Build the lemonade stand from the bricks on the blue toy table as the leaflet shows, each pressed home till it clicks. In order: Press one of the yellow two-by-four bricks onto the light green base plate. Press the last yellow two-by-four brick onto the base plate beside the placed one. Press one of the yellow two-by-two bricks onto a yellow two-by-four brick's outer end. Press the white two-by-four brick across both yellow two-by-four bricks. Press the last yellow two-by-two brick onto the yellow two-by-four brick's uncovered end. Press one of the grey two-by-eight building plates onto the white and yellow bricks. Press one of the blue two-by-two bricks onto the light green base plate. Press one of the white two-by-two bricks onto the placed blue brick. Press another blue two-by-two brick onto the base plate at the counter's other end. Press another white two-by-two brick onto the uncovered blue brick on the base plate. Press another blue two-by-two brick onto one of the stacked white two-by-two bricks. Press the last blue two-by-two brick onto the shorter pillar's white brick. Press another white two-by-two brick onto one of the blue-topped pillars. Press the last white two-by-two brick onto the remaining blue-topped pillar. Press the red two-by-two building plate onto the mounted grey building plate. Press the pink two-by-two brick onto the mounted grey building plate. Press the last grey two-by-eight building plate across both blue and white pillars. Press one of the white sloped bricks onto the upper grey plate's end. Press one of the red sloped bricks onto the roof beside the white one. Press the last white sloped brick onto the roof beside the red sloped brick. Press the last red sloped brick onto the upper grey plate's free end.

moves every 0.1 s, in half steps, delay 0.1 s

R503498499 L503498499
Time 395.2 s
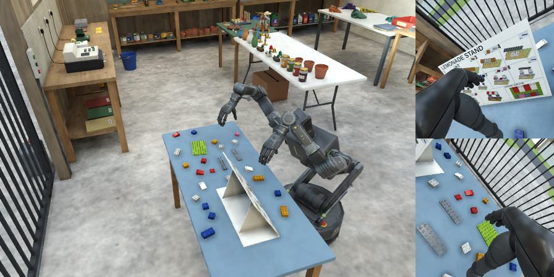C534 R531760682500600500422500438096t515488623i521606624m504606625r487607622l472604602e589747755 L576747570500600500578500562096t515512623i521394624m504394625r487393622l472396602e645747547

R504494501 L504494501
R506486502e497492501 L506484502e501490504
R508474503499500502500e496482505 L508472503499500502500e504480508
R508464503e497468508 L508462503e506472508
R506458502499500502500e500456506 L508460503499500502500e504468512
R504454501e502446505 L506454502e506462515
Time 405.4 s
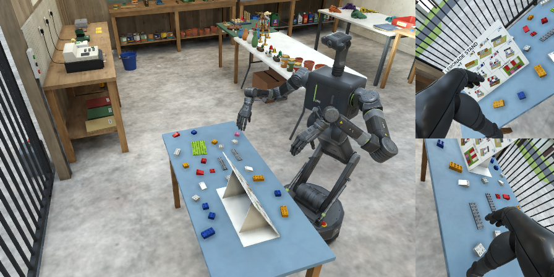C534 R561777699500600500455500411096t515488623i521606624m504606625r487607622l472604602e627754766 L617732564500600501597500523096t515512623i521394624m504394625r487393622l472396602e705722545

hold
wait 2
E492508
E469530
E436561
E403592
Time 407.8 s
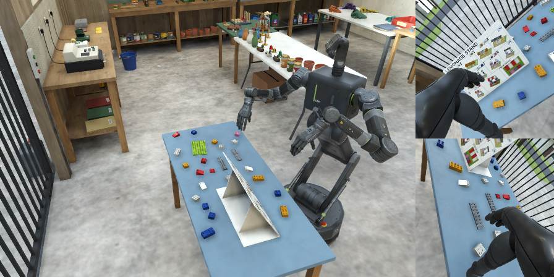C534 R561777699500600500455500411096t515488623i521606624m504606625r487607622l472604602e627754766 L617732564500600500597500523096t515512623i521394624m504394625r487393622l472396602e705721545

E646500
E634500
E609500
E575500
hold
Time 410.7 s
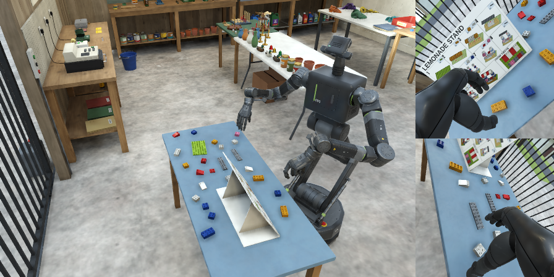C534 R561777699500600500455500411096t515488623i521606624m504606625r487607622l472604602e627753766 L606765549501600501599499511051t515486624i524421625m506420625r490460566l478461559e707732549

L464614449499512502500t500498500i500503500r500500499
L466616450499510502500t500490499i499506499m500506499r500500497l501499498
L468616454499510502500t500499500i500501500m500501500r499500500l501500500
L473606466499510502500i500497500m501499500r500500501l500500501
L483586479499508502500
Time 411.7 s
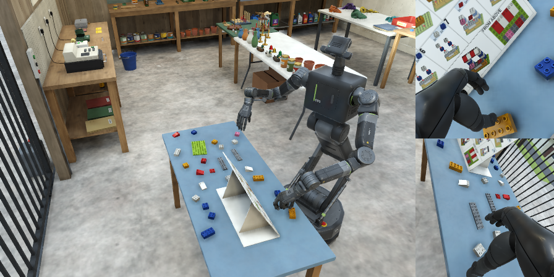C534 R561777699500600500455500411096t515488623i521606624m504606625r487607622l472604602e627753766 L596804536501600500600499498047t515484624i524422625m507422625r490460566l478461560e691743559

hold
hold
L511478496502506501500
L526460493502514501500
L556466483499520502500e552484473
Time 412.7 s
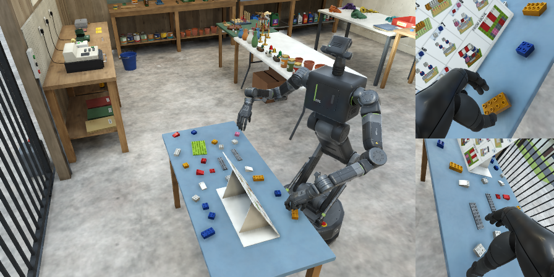C534 R562777698500600500455500411096t515488623i521606624m504606625r487607622l472604602e627753766 L611804532499600500598501482047t515484624i524422625m507422625r490460566l478461560e703742555

hold
hold
L501498498
L501506498t500495500i500505500m500505500
L501522498501500498500
L500532500t500495500i500505500m500505500
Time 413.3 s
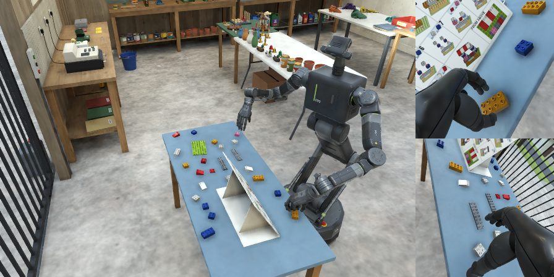C534 R561777699500600500455500411096t515488623i521606624m504606625r487607622l472604602e627753766 L610805532499600500598501481045t515483624i524423625m507424625r490460566l478461560e703743556

L501528498t500496500i500504500m500505500
L501518498t500496500i500504500m500505500
Lt500496500i500504500m500505500
Lt500496500i500504500m500505500
Lt500501500i500504500m499500500
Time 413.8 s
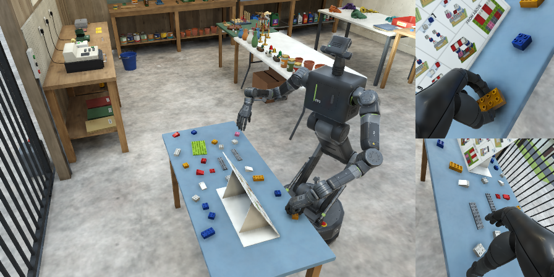C534 R561777699500600500455500411096t515488623i521606624m504606625r487607622l472604602e627753766 L610810532500600501598500481030t515476625i524431625m507432625r490460566l478461560e700744557

Lt500498500i501500500m499501500
Lt501485497i499505499m499506498r500500499l500500499
Lt502472491i498510497m500513495r500500497l501500497
L500500500t503466487i498516495m500517493
Lr500500497l501499497
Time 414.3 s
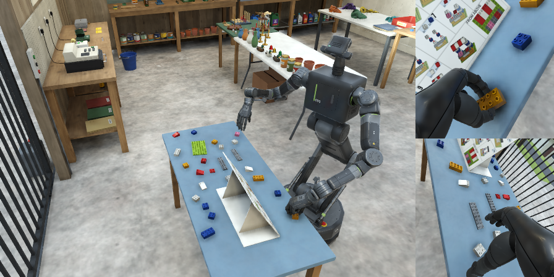C534 R561777699500600500455500411096t515488623i521606624m504606625r487607622l472604602e627753766 L610810532500600500598500481027t515474624i523432625m506433625r490460565l479461558e701744557

Lt503468487i498518494m499518492r500500497
Lr500500497l500500498
L498496503500498500500r500500497l500500498
L485482519500486500500
L466468540498472499500r500499497l500499498
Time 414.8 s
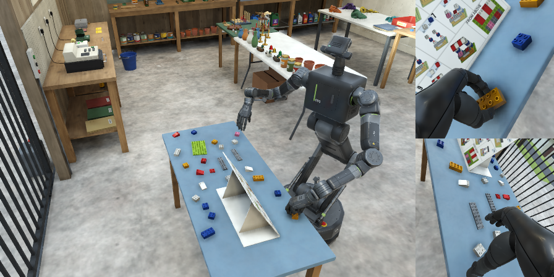C534 R561777699500600500455500411096t515488623i521606624m504606625r487607622l472604602e627753766 L610810532500600500598500482026t516473624i524433625m507433625r491460560l479460554e701744557

L448464563498456499500e498516512
L432466579500444500500e478530528
L424468590502436501500r499499499l500499498
L421468590499434502500
L422470589499434502500
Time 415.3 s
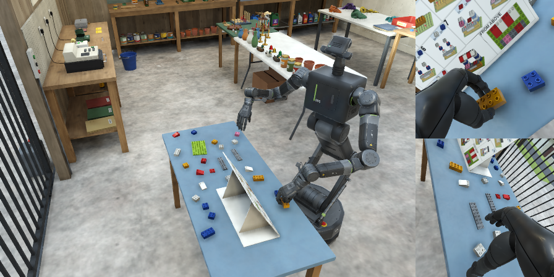C534 R561777699500600500455500411096t515488623i521606624m504606625r487607622l472604602e627753766 L597803548501600500598499520026t516473624i524433625m507433625r490459557l478459552e698749562

L419470589500432500500r500499499
L420470588500432500500e390504574
L424464590500434500500e385490577
L448442579498446499500
L479416562498462499500
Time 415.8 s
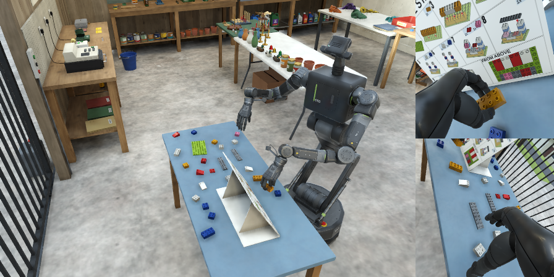C534 R561778699500600500455500411096t515488623i521606624m504606625r487607622l472604602e627754766 L577795570500600500571500570026t516473624i524433625m507433625r490458556l478459551e674753579

L524396524498490499500
L561394490500518500500
L588396463501536498500e569488419
L594398459501544498500
L594396459501544498500
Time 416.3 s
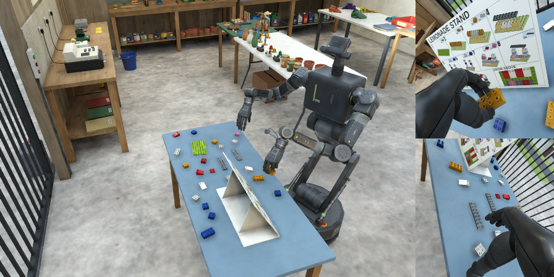C534 R561777699500600500455500411096t515488623i521606624m504606625r487607622l472604602e627754766 L583772575499600500568501573026t516473624i524433625m507433625r490458556l478459551e674750576

L592398461501544498500
L591396460500544497500
L591398460500546497500
L593400456501544498500
L598406453501542498500
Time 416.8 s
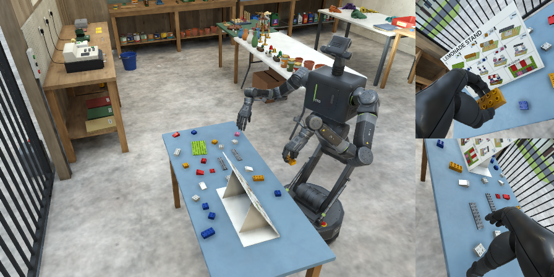C534 R561778699500600500455500411096t515488623i521606624m504606625r487607622l472604602e627753766 L606746566500600499590501544026t516473624i524433625m507433625r490458556l478459551e691742559

L604422442501538498500
L610442432501534498500
L613472419501526498500
L611496414501520498500
L609514410501514498500
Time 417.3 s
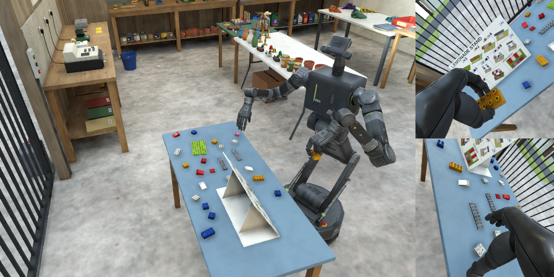C534 R561777699500600500455500411096t515488623i521606624m504606625r487607622l472604602e627753766 L632729551500600499599500516026t516473624i524433625m507433625r490458556l478459551e713733549

L605522410500508500500
L603528408500506500500
L598528412500506500500e585492521
L584524426
L562518444501504498500
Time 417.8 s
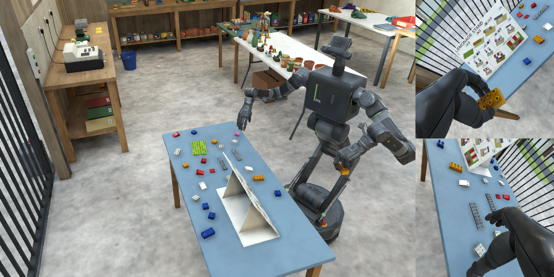C534 R562777699500600500455500411096t515488623i521606624m504606625r487607622l472604602e627754766 L658735528499600500600501507026t516473624i524433625m507433625r490458556l478459551e740731552

L533508468
L510504487
L498500499498500499500
hold
hold
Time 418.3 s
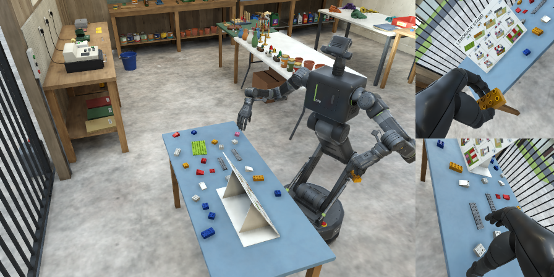C534 R562777698500600500455500411096t515488623i521606624m504606625r487607622l472604602e627754766 L667738521500600500600500505026t516473624i524433625m507433625r490458556l478459551e746730554

hold
hold
L497500500
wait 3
B501499498
B504495490
L497498500 B509489478
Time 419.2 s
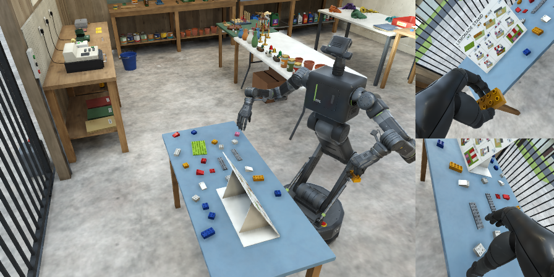C534 R562777699500600500455500411096t515488623i521606624m504606625r487607622l472604602e627753766 L666738521500600500600500505026t516473624i524433625m507433625r490458556l478459551e745730554

B514483465
B519478454
B522472444
B525467435
B528464428
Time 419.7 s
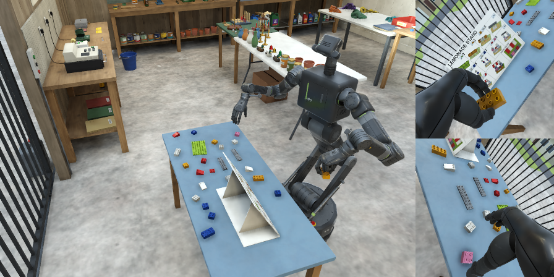C534 R554777721500600500441500419096t515488623i521606624m504606625r487607622l472604602e629753776 L629738529500600500599500489026t516473624i524433625m507433625r490458556l478459551e717730550

B529462423
B530460420
B530460421
B531461421
B529463425
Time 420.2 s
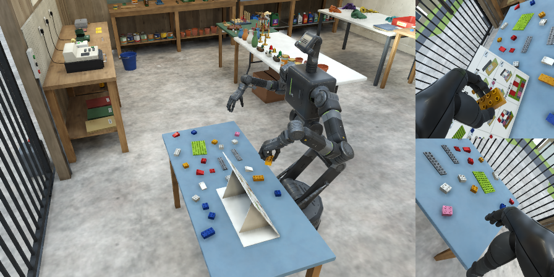C534 R550777763500600500421500439096t515488623i521606624m504606625r487607622l472604602e637753795 L568738558500600500592500462026t516473624i524433625m507433625r490458556l478459551e660730553

B527465430
B523469439
B520474447
B517480457
B512486470
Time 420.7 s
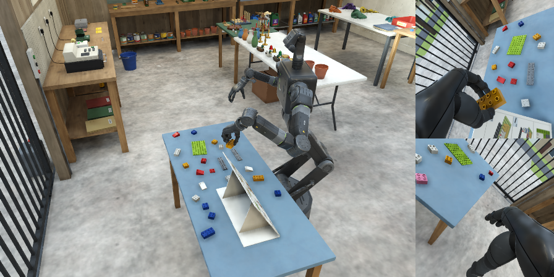C534 R555778798500600500409500458096t515488623i521606624m504606625r487607622l472604602e648754808 L526738593500600499581500442026t516473624i524433625m507433625r490458556l478459551e612730568

B507491483
hold
hold
hold
hold
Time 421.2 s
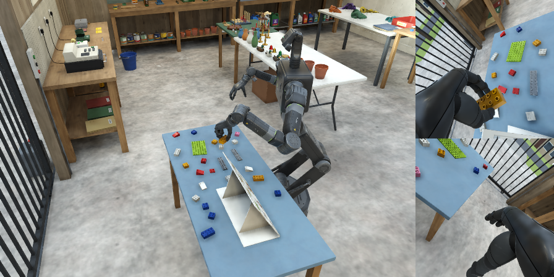C534 R557777804500600500407500462096t515488623i521606624m504606625r487607622l472604602e651754811 L520737601500600500579500439026t516473624i524433625m507433625r490458556l478459551e601730574

hold
hold
L483518525500490500500
L468538550500476500500
L452558578500466500500
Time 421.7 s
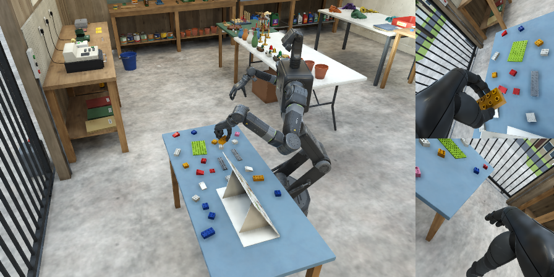C534 R557777803500600500407500462096t515488623i521606624m504606625r487607622l472604602e651753811 L518740603500600500582500442026t516473624i524433625m507433625r490458556l478459551e601731574

L442568591500458500500
L437576601502456500500
L435576601502454502500e445564573
L437576601500454502500e444566585
L437578601500452502500
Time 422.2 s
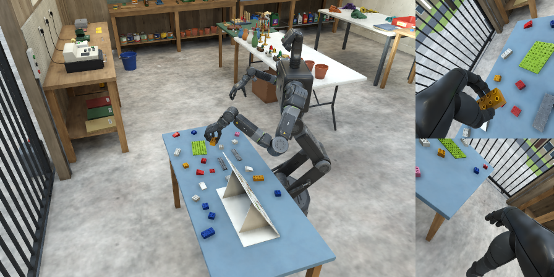C534 R557777804500600500407500462096t515488623i521606624m504606625r487607622l472604602e651753811 L504758626500600501597500475026t516473624i524433625m507433625r490458556l478459551e590743586

L437576601500454502500
L437576601500456502500
L439576601500468502500
L438578599500482502500
L438580597
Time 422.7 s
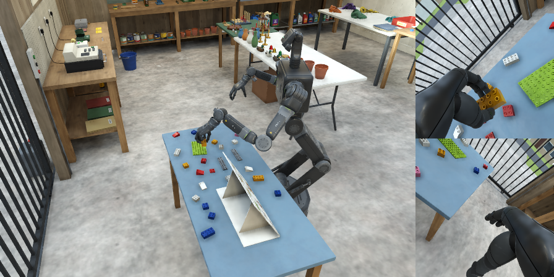C534 R557777804500600500407500462096t515488623i521606624m504606625r487607622l472604602e651754812 L488777652499600501600501509026t516473624i524433625m507433625r490458556l478459551e576755611

L438582597
L442588593
L448590582
L465584558
L479570531
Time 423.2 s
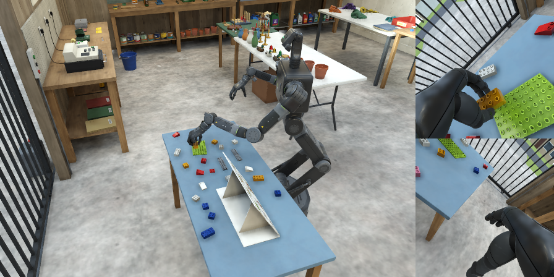C534 R557778804500600500407500462096t515488623i521606624m504606625r487607622l472604602e651754812 L474798675499600501599501510026t516473624i524433625m507433625r490458556l478459551e567756635

L492542508
L500518500
hold
hold
hold
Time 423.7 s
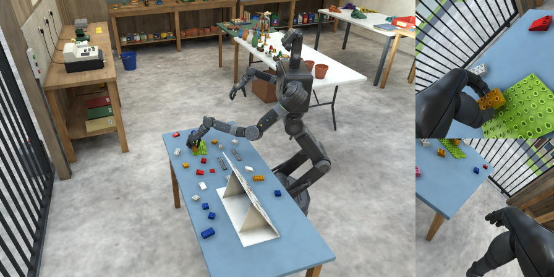C534 R557777804500600500407500462096t515488623i521606624m504606625r487607622l472604602e651754812 L472805677499600501599501510026t516473624i524433625m507433625r490458556l478459551e566756641

hold
hold
L502500496
hold
L500498496
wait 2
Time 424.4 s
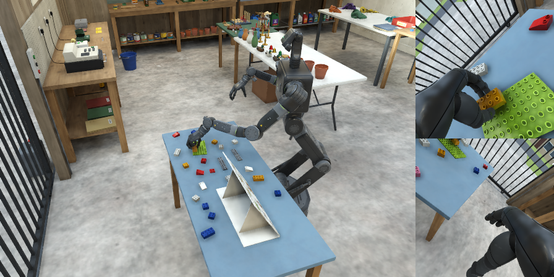C534 R557777804500600500407500462096t515488623i521606624m504606625r487607622l472604602e651754812 L472806677499600501599501510026t516473624i524433625m507433625r490458556l478459551e566756640

hold
L502504500498500500500
L504508500
L504510502
L502508500
L500506500
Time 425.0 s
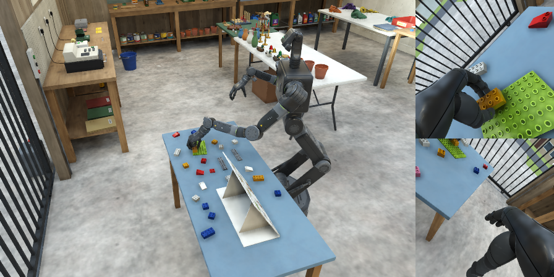C534 R557778804500600500407500462096t515488623i521606624m504606625r487607622l472604602e651754812 L473807677499600500599501510026t516473624i524433625m507433625r490458556l478459551e567756641

L500506498
hold
hold
L502512498
L504520496500500498500
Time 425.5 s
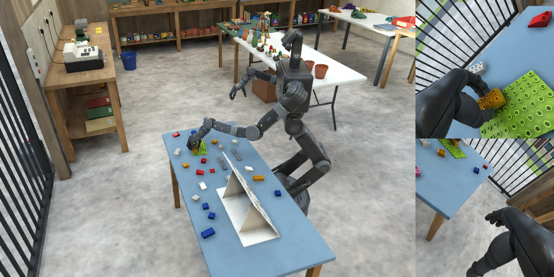C534 R557777804500600500407500462096t515488623i521606624m504606625r487607622l472604602e651754812 L473808677498600500599502510026t516473624i524433625m507433625r490458556l478459551e567756641

L504524496
L506530494498498496500
L506532494
L506532494
L506530494500500496500
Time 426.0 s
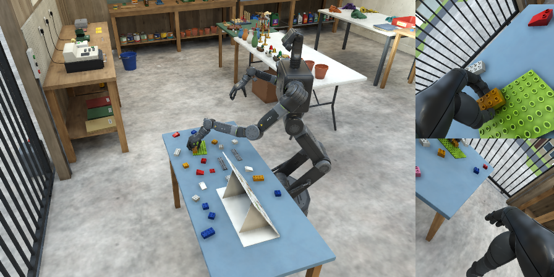C534 R557777804500600500407500462096t515488623i521606624m504606625r487607622l472604602e651754811 L472809677498600500599502511026t515474624i523434625m507434624r490458556l478459551e567756642

Lt503466487i498516495m499517494r500499500
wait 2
L506522496t501482495i499508498m499509497
L504514496t501500500i500501500m500501500
L502508496500500498500t500501500i500499500m500499500r500501500
L502500498500500500500t500501500i500499500m500499500
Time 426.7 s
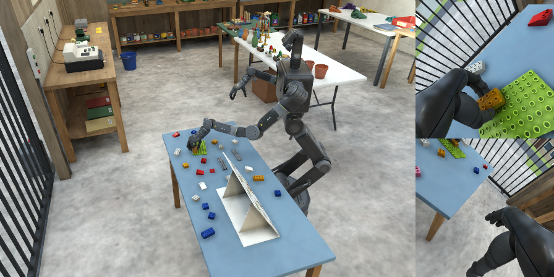C534 R557778804500600500407500462096t515488623i521606624m504606625r487607622l472604602e651754812 L472809677499600500599501511027t515475624i523433625m506433625r490457556l478459551e566756642

L502496498t500501500i500498500m500498500
L500494498t500502500i500498500m500498500
L500488498t500509500i500492500m500492500r500501503l500501503
L500474498t500508500i500492500m500492500r500501504
L502450496t500505500r500503504l501502506e495492482
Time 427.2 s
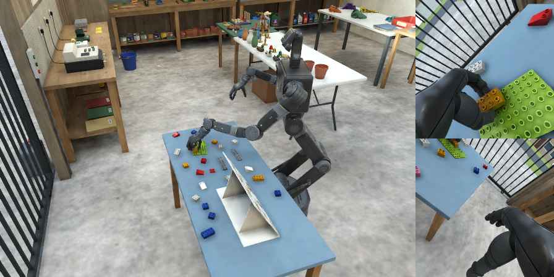C534 R557777804500600500407500462096t515488623i521606624m504606625r487607622l472604602e651754812 L473809677499600500599501511037t515480624i524428625m507428625r490458557l478459551e567757641

L504426490r500501506l500501504
L522412461l500500502
L543408428l500500502
L558412403r500500502l501501502
L561416395l501501502
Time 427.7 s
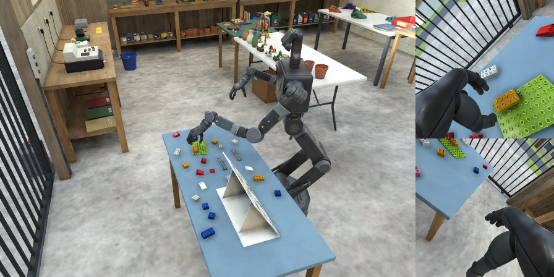C534 R557778804500600500407500462096t515488623i521606624m504606625r487607622l472604602e651754811 L477791670498600500599502511047t515485624i524422625m507423625r490460565l478460557e568756631

L561422395500506498500
L561422395500512498500
L563422395500524498500e545470392
L563424395500536498500
L563424393500544498500
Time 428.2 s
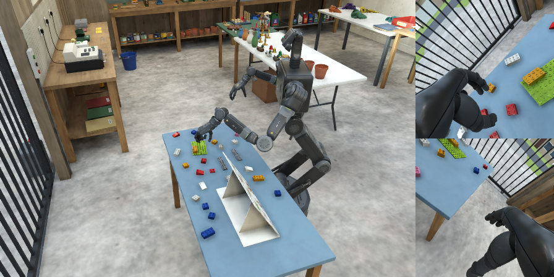C534 R557777804500600500407500462096t515488623i521606624m504606625r487607622l472604602e651753811 L492771645498600500600502503047t515485624i524422625m507423625r490460566l479461559e579754607

L561422393500548496500
L561420393500548498500
L561420395502546498500
L561422397502546498500
L557424399500544498500e544442448
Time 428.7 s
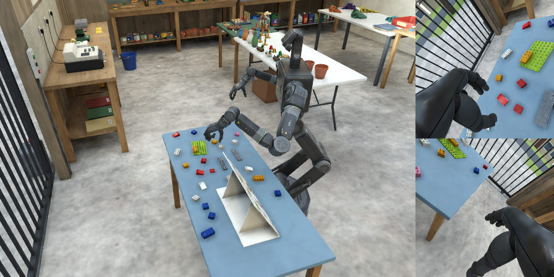C534 R557777803500600500407500462096t515488623i521606624m504606625r487607622l472604602e651753811 L508752619499600500593501464047t515485624i524422625m506423625r490460566l479461559e593740582

L548436416500538498500
L535454438500528498500
L519474467500516498500
hold
L498498498
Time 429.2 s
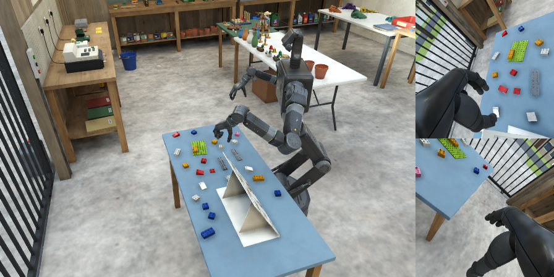C534 R557777803500600500407500462096t515488623i521606624m504606625r487607622l472604602e651753811 L519738600500600500580500439047t515485624i524422625m507423625r490460566l479461559e601729573

hold
hold
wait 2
L496500502
hold
hold
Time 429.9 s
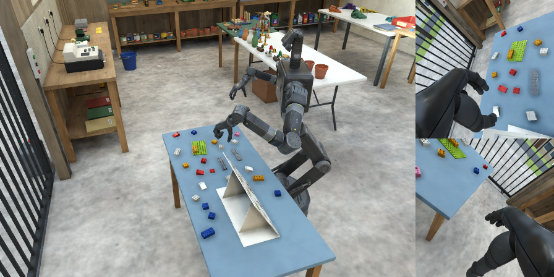C534 R557777803500600500407500462096t515488623i521606624m504606625r487607622l472604602e651753811 L519738600500600500579500439047t515485624i524422625m507423625r490460566l479461559e601729573

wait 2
B500501506
B500503517
B500506531
B499508543
B499510553
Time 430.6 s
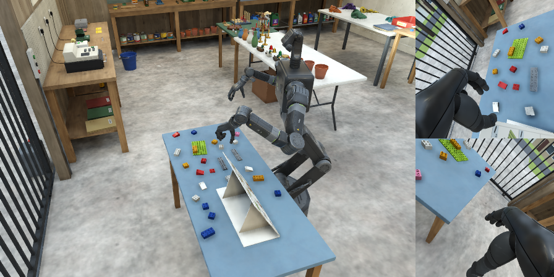C534 R552777799500600500409500458096t515488623i521606624m504606625r487607622l472604602e646753811 L524737594500600500582500443047t515485624i524422625m507423625r490460566l479461559e607729571

B499512563
B499513570
B498513575
B498514579
L500498502 B499515580
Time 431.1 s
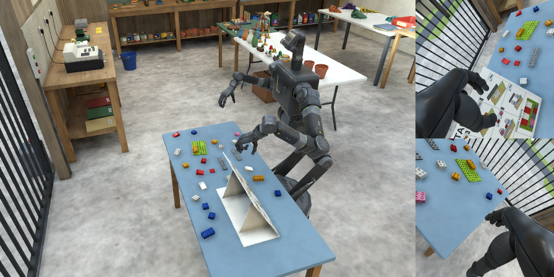C534 R532777772500600500421500438096t515488623i521606624m504606625r487607622l472604602e621753806 L552738566500600500593500463047t515485624i524422625m507423625r490460566l479461559e638729563

B499515580
B499514576
B499513570
B499512564
B499510555
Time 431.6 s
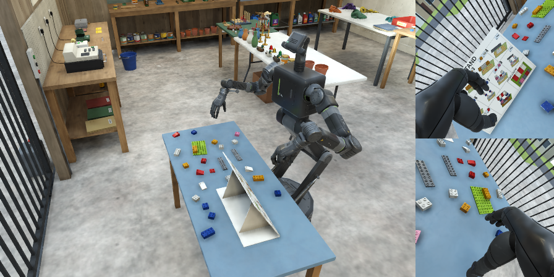C534 R517777735500600500442500419096t515488623i521606624m504606625r487607622l472604602e593753792 L593738543500600500600500490047t515485624i524422625m507423625r490460566l479461559e676729563

B499508544
B499506532
B500503519
hold
hold
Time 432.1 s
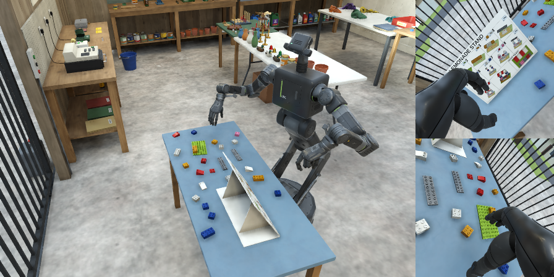C534 R514777715500600500454500411096t515488623i521606624m504606625r487607622l472604602e580753782 L617738535500600500600500505047t515485624i524422625m507423625r490460566l479461559e696729568

hold
hold
hold
hold
hold
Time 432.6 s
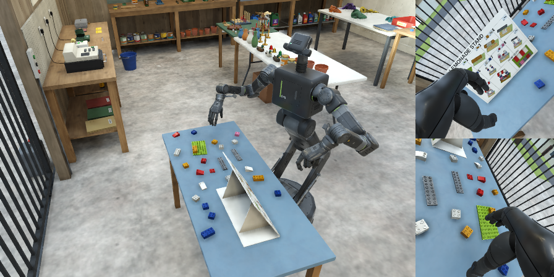C534 R514777715500600500454500411096t515488623i521606624m504606625r487607622l472604602e580753782 L616738536500600500600500505047t515485624i524422625m507423625r490460566l479461559e696729568

Ri501500500r500487501l500497502
Ri502500500m501500500r500460494l502476507
Ri502500500m502500500r502440468l506444494
Rr503452451l507441464
Rr502479456l504466454
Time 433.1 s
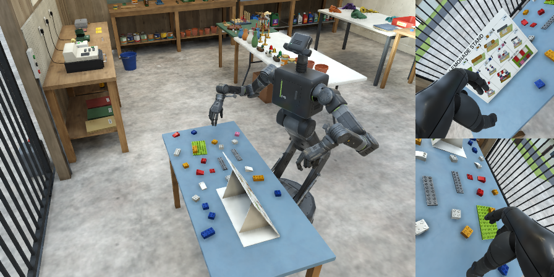C534 R514777715500600500454500411096t515488623i523605624m505606625r488550601l476558604e580753782 L616738536500600500600500505047t515485624i524422625m507423625r490460566l479461559e696729568

Rr501496477l501494469
Rl500501488
R498500499t500501500i500497501m500499500r500500497l501500495
R501500476t500506501i500490501m500493500
R505500441t500512501i500486501m500488500
